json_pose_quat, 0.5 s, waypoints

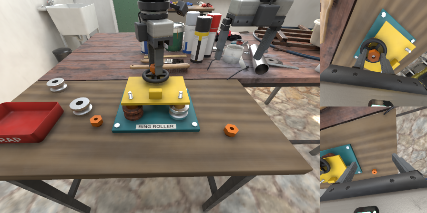R 485 -217 957, 0 0 -100, 2 -100 0, 101. L 481 13 923, 0 0 -100, -92 -39 0, 39. Base. Head 0 43. Camera 123 0 1100, 73 0 -68, 0 -100 0
{"right": {"position": [0.485, -0.217, 0.957], "rotation": [0.002, -1.000, -0.008, -0.001], "gripper": 0.101}, "left": {"position": [0.481, 0.013, 0.923], "rotation": [0.001, 0.832, -0.554, -0.001], "gripper": 0.039}, "base": [0.000, 0.000, 0.000], "head": [-0.001, 0.752]}

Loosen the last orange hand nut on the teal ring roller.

{"right": {"position": [0.484, -0.217, 0.957], "rotation": [0.001, -1.000, -0.014, -0.002]}, "left": {"position": [0.482, 0.014, 0.923], "rotation": [0.001, 0.553, -0.833, -0.001]}}
